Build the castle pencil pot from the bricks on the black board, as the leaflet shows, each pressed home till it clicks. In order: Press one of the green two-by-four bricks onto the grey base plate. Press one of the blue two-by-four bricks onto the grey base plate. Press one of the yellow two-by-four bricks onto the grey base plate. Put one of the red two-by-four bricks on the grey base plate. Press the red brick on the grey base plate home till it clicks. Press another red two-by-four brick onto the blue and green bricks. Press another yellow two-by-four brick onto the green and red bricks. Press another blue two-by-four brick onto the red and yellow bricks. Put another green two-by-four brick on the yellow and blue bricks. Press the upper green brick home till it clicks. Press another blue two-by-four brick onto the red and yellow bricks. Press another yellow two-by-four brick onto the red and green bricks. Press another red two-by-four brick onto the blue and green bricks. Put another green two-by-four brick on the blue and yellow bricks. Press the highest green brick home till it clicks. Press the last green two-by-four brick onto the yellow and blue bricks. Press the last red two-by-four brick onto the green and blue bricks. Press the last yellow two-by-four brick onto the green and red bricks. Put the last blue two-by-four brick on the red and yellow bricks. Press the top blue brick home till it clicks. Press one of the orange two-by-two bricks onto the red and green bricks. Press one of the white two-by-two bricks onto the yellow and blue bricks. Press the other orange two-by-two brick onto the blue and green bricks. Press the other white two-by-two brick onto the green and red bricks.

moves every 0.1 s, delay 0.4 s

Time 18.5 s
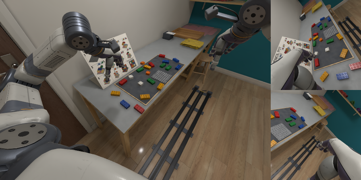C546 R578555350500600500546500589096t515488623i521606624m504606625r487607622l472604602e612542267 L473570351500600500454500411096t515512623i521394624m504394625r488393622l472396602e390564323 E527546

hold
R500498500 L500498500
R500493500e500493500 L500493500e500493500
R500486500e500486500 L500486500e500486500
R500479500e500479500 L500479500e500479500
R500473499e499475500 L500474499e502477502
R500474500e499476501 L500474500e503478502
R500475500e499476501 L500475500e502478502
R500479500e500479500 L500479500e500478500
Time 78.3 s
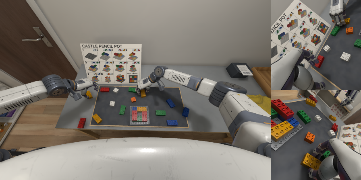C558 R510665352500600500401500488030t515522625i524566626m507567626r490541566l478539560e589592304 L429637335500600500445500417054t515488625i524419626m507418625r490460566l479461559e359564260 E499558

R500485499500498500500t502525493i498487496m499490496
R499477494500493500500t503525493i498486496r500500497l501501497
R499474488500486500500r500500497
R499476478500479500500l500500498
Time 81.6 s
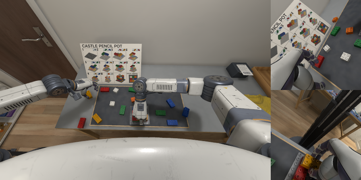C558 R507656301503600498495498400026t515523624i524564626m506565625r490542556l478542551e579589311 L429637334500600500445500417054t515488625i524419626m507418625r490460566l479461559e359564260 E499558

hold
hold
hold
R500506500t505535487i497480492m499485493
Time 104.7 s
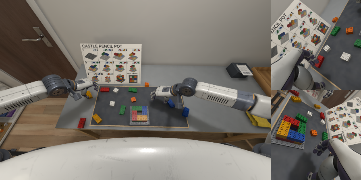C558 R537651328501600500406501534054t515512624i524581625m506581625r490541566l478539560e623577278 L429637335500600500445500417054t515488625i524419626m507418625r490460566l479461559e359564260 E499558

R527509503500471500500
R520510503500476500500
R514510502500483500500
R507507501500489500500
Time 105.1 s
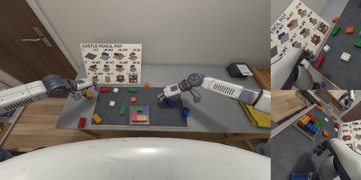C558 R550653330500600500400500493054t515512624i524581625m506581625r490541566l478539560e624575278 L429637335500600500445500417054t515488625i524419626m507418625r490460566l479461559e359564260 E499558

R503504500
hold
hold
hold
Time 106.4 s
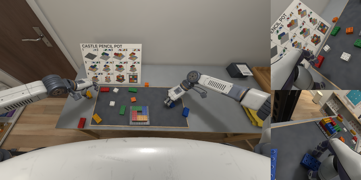C558 R559664331500600500410500457040t515519625i524574625m506574625r490541566l478539560e618581283 L429637334500600500445500417054t515488625i524419626m507418625r490460566l479461559e359564260 E499558

Rt500501500i499500500m500499500
Rt501509498i499496499m500497499r500500499l501500499
R500499500t501518495i499492498m500493497r500500497l501500497
R499493499t502523493i499489497m499489496
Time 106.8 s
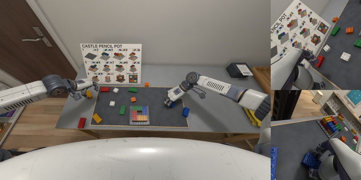C558 R559665331500600500410500457030t515523625i524568625m506569625r490541566l478539560e618582283 L429637335500600500445500417054t515488625i524419626m507418625r490460566l479461559e359564260 E499558

R496486498500498500500r500500497l501500497
R486479493500491500500t502522493i498487496m499488495r500500497e500491507
R474476488500483500500r500500497l500500498
R461477482500477500500m500488496r500500497l500500498
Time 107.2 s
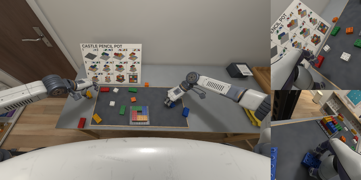C558 R559665331500600500410500457027t515526624i524567625m507568625r490541564l479539558e618582283 L429637334500600500445500417054t515488625i524419626m507418625r490460566l479461559e359564260 E499558

R455481479499475500500
R451484476499475500500i499488497m500489496r500501497l500501498
R450486476499475500500
R449488475500475500500e468507529
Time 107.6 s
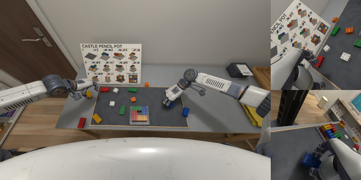C558 R553657328500600500417501444026t515526624i523567625m506567625r490540561l479539555e618579285 L429637335500600500445500417054t515488625i524419626m507418625r490460566l479461559e359564260 E499558

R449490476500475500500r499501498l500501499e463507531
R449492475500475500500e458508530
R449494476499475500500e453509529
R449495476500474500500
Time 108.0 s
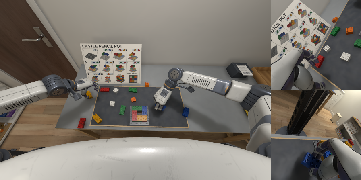C558 R534651319500600500440500420026t515526624i524567625m506567625r490541558l479540552e610582294 L429637335500600500445500417054t515488625i524419626m507418625r490460566l479461559e359564260 E499558

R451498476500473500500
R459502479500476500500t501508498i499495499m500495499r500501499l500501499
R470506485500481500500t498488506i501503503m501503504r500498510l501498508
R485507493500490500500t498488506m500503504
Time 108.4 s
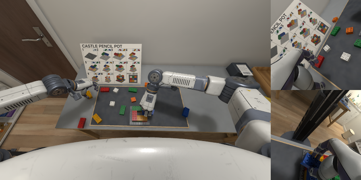C558 R515648309501600500469500405012t516535622i523562624m506562623r490542556l478541552e595585305 L429637335500600500445500417054t515488625i524419626m507418625r490460566l479461559e359564260 E499558

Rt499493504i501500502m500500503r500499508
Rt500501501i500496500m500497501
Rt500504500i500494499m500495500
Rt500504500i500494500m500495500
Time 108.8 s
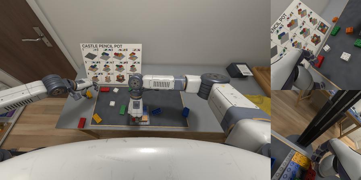C558 R500649302501600500499500400003t516540622i523558625m506557624r490540561l479540556e576588312 L429637335500600500445500417054t515488625i524419626m507418625r490460566l479461559e359564260 E499558

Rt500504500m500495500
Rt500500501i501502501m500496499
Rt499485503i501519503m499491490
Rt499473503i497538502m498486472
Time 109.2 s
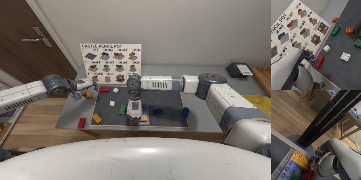C558 R500649302501600500500500400001t515539624i523554625m506554625r490540566l479539560e573589313 L429637335500600500445500417054t515488625i524419626m507418625r490460566l479461559e359564260 E499558

Rt500455498i494543498m500492458
Rt501464497i492532495m500502463
Rt501476496i495518496m501506480
Rt500490498i496507498m501503494
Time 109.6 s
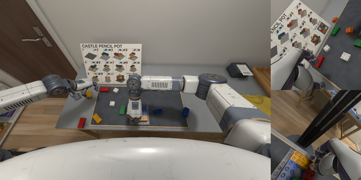C558 R500649302501600500499500400008t515532626i525564628m505545618r490540566l479539560e573589313 L429637334500600500445500417054t515488625i524419626m507418625r490460566l479461559e359564260 E499558

Rt500496499m501501498
Rt500503501i499498501
R502497500502503500500t500507501i500496501
R506494500505508501500t500505501i500496501
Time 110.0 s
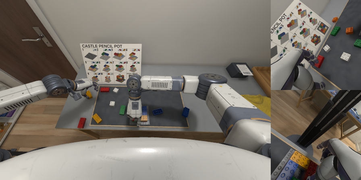C558 R500649302501600500499500400069t515491624i517605624m505543575r490540566l479539560e574589313 L429637334500600500445500417054t515488625i524419626m507418625r490460566l479461559e359564260 E499558

R512492501509515503500i500498500
R518492501511521505500t500506501i500495501m500500499r500500499l500500499
R524494502513525507500t500501500i500502499m500501500r501500500l500499500
R526496502514527508500t500509501i500498500m500500499r500500499l500500499
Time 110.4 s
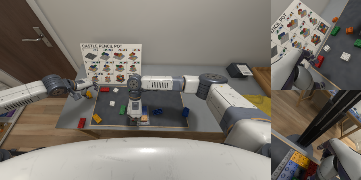C558 R500649302501600502497502400063t515494625i515600626m506543574r490540566l479539560e574588313 L429637334500600500445500417054t515488625i524419626m507418625r490460566l479461559e359564260 E499558

R528499502514527510500t500516501i500490501m500500497r500500497l500500498
R528500502514526511500t500497499i500509498m500499500r500500499l500500499
R529502502514526512500t500496499i500510498m500500501r500500501l500500501
R528504502514525514500t500489499i500514497m500500502r500500502
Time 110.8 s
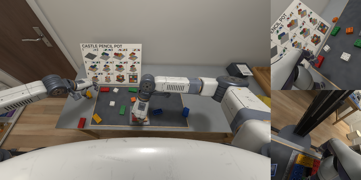C558 R507646303497598517469516406056t515497625i515593627m506544574r490540566l479539559e589586308 L429637334500600500445500417054t515488625i524419626m507418625r490460566l479461559e359564260 E499558

R528507502513524515500i500503498
R528509503513524516500
R527512503512524518500
R526515503512523519500
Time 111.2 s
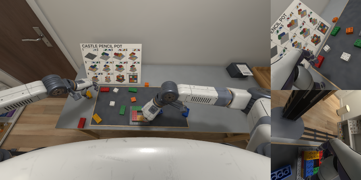C558 R518646305492592537436524427055t515500625i515596627m506543573r490540565l479539559e610584292 L429637334500600500445500417054t515488625i524419626m507418625r490460566l479461559e359564260 E499558

R523518502511520518500
R519521502510516516500
R515523501508513513500e503510465
R510522500506508509500
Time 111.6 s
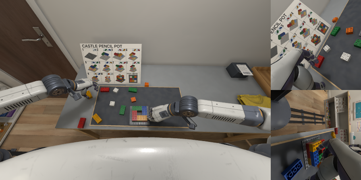C558 R528649307488583555412517455060t515495625i515598625m506543574r490540566l478539559e625580270 L429637335500600500445500417054t515488625i524419626m507418625r490460566l479461559e359564260 E499558

R505518500503504505500
R502511500502502502500
R500504501
hold
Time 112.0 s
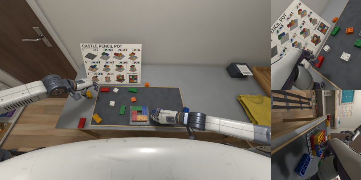C558 R535657308485573567403502476060t515495625i515598625m506543574r490540566l478539559e630580254 L429637335500600500445500417054t515488625i524419626m507418625r490460566l479461559e359564260 E499558

hold
hold
R498505505500497500500t500502500i500494501
R497510511500495500500t500504500i500493501
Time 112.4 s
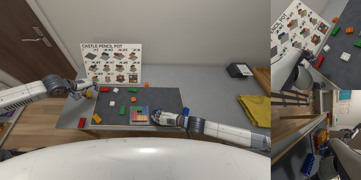C558 R536660308485571569402500479060t515495625i515598625m506543574r490540566l478539559e629584249 L429637334500600500445500417054t515488625i524419626m507418625r490460566l479461559e359564260 E499558

R498513514500495500500
R498511512t500503500i500496500
R498508507t500503500
R498505504i500497500
Rt500503500i500497500
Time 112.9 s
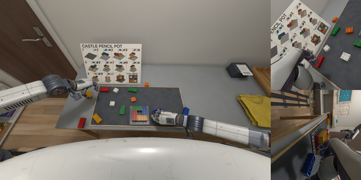C558 R535662310483570569403500476056t515498625i515593626m506543574r490540566l478539559e629584253 L429637335500600500445500417054t515488625i524419626m507418625r490460566l479461559e359564260 E499558

R500501501i500497500
Rt500503500i500497500
Ri500496500
Rt500502500
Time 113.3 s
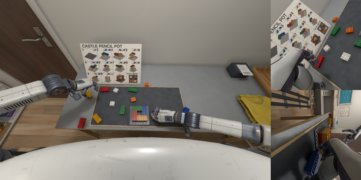C558 R534665313481571568404500473050t515502625i516589626m506543574r490540566l478539559e627585257 L429637335500600500445500417054t515488625i524419626m507418625r490460566l479461559e359564260 E499558

Rt499502500i499496500
Rt499502500i499496500
R500499500t500502500i500496500
R500495500t501504500i501495500
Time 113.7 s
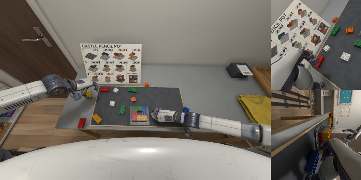C558 R534665313481571568404500473045t515505625i516585626m506543574r490540566l478539559e627585258 L429637334500600500445500417054t515488625i524419626m507418625r490460566l479461559e359564260 E499558

R500491500499500500500t501516499i502485498m500500497r500501498l501500498
R499490501494500498500t501527497i502475495r500500497
R499491502488500497500t501528497i502473494m500500497r500500497l501500497
R499493504483500495500t501531495i503470493m500500497r500500497e498473542
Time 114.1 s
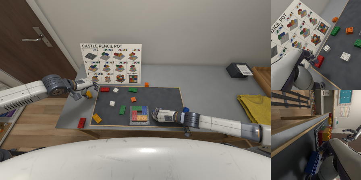C558 R534665313481571568404500473042t515505625i515582626m506543574r490540566l478539559e627585258 L429637334500600500445500417054t515488625i524419626m507418625r490460566l479461559e359564260 E499558

R499495504480500494500m500500497r500500497l500500498e494473544
R499496503478500494500m500500497r500500497l500500498e491476541
R500497504477500494500m500500497r500500497l500501498e488478540
R499497505474500493500e484481540
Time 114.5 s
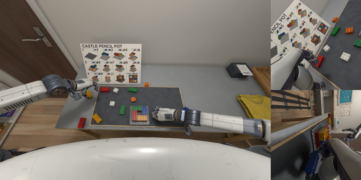C558 R534662314483575563404500473039t515507625i515580625m506543571r490540563l479539557e628580264 L429637335500600500445500417054t515488625i524419626m507418625r490460566l479461559e359564260 E499558

R498497506471500492500m500500497r500501498l500501498e481489537
R497497506469500491500e478497534
R497498506467500491500e475504532
R497499506467500491500t503530496m500501498r499501498l500501499e471507532
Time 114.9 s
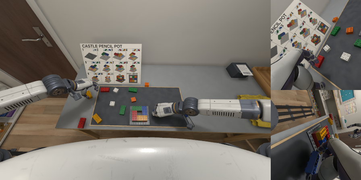C558 R534661314489591541404500474039t515508625i515580626m506543567r490540559l479539554e625571279 L429637335500600500445500417054t515488625i524419626m507418625r490460566l479461559e359564260 E499558

R497499507467501491500e468510531
R497501506467501491500e464514530
R497502506467500490500e460517529
R498504506467500491500e456520527
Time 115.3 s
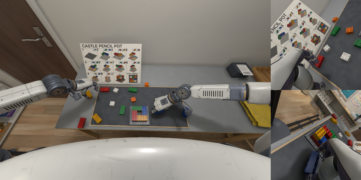C558 R534661314500600503404501473039t515508625i515580626m506544564r491541558l479540552e617568292 L429637334500600500445500417054t515488625i524419626m507418625r490460566l479461559e359564260 E499558

R498505505470500491500
R499509503476500493500
R499510502485500495500
R500510501493500498500
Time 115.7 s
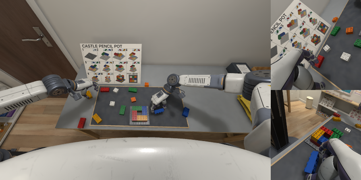C558 R534661315511591460404500473040t516508625i515580626m506545563r490542556l478541551e604573304 L429637334500600500445500417054t515488625i524419626m507418625r490460566l479461559e359564260 E499558

R500507500
hold
hold
hold
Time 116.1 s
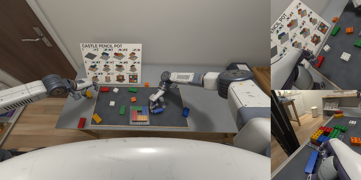C558 R533663316518572433404500473040t516508625i515580626m506545563r490542556l478541551e590581310 L429637334500600500445500417054t515488625i524419626m507418625r490460566l479461559e359564260 E499558

Rt501519498i502482497r500501500
Rt500503500i500497500r500501500
Rt500498500i500502500r500499500
Rt500496500i500503500r500499500
Rt500493500i500510500m500500502r500499501l500499501
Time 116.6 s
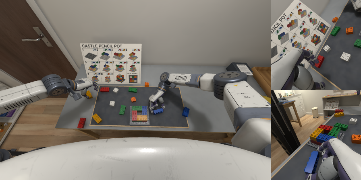C558 R533664316519571432404500473040t516508625i516580626m506545563r490542556l478541551e588583310 L429637334500600500445500417054t515488625i524419626m507418625r490460566l479461559e359564260 E499558

Rt500485499i500518499m500499506r500498503l500499504
Rt500491500i500514500r500499506l500499503
Rt500497500i500506500m500500506r500500504l501498503
Rt500502500m500500506r500500503l501498503
Rt500502500r500500502l501499503
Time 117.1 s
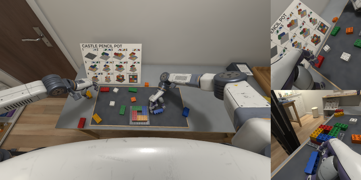C558 R533664316519571432404500473047t515503625i515585626m506544563r490541557l478541552e588583310 L429637334500600500445500417054t515488625i524419626m507418625r490460566l479461559e359564260 E499558

R500500501m500500503r500500502
R500498502r500500502l500500502
R499495504r500500502
R498491507r500500502
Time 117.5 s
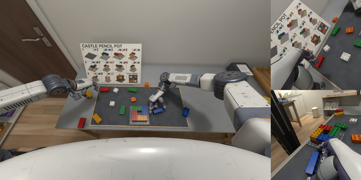C558 R533664316519571432404500473062t515494624i515599626m506544571r490540562l479539556e588583310 L429637334500600500445500417054t515488625i524419626m507418625r490460566l479461559e359564260 E499558

R497488510l500501501
R496485513
R497485511502500500500
R499487505507500502500e511485501
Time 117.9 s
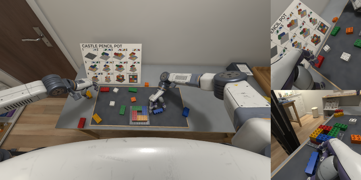C558 R533664316519571432404500473061t515495624i515598626m506544574r490540565l478538559e588582310 L429637334500600500445500417054t515488625i524419626m507418625r490460566l479461559e359564260 E499558

R502490497513500504500
R503492492520500506500
R504493489526500507500
R504494488529500508500
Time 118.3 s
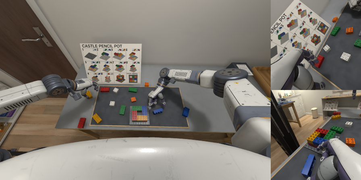C558 R532659321519571432404500473061t515495624i515598626m506544574r490540566l478539560e587580312 L429637334500600500445500417054t515488625i524419626m507418625r490460566l479461559e359564260 E499558

R504496486530500509500e543480472
R503498486530500509500
R504499486530500509500
R504500486530500509500
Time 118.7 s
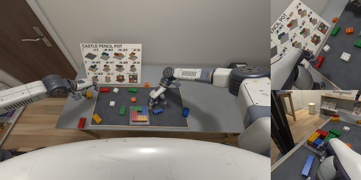C558 R532656319514586451404500473061t515495624i515598626m506544574r490540566l478539560e599573307 L429637334500600500445500417054t515488625i524419626m507418625r490460566l479461559e359564260 E499558

R504501485530500509500
R504502485530500509500
R503503486529500509500
R502504488527500508500e519515458
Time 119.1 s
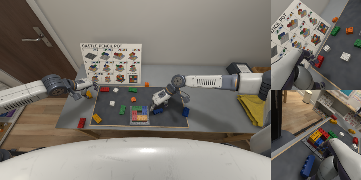C558 R533655316504599489404501473061t515495624i515598626m506544574r490540566l478539560e615566296 L429637334500600500445500417054t515488625i524419626m507418625r490460566l479461559e359564260 E499558

R502505489524500507500e516523453
R503506491522500506500
R503506493520500505500
R502506494518500505500
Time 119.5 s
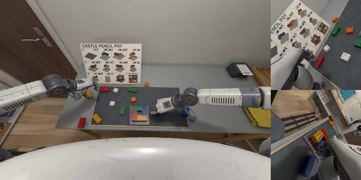C558 R534656312492596528404500474061t515495624i515598626m506544574r490540566l478539560e625565283 L429637335500600500445500417054t515488625i524419626m507418625r490460566l479461559e359564260 E499558

R501507495516500504500
R502508495513500503500
R502506497508500502500
R502503499
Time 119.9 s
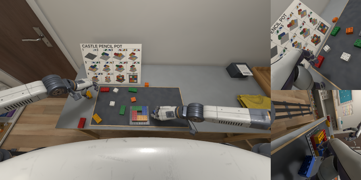C558 R535658309485582554404500474061t515495624i515598626m506544574r490540566l478539560e629574266 L429637335500600500445500417054t515488625i524419626m507418625r490460566l479461559e359564260 E499558

hold
hold
hold
R499506507500498500500t500505500i500496500
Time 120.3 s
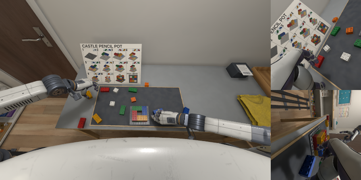C558 R535660308481571568404500474061t515495624i515598626m506544574r490540566l478539560e630581254 L429637335500600500445500417054t515488625i524419626m507418625r490460566l479461559e359564260 E499558

R498511514500496500500
R497513517t500505500i500497500
R497511513t500505500i500497500
R497508507t500505500i500497500
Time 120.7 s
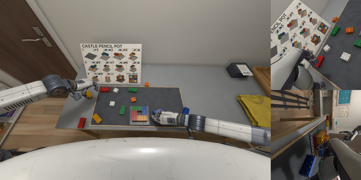C558 R535660308481571568404500474061t515495624i515598626m506544574r490540566l478539560e630581253 L429637334500600500445500417054t515488625i524419626m507418625r490460566l479461559e359564260 E499558

R498504504t500505500i500497500
R500503501t500504500i500497500
R500502501t500504500i500497500
Rt500504500i500497500
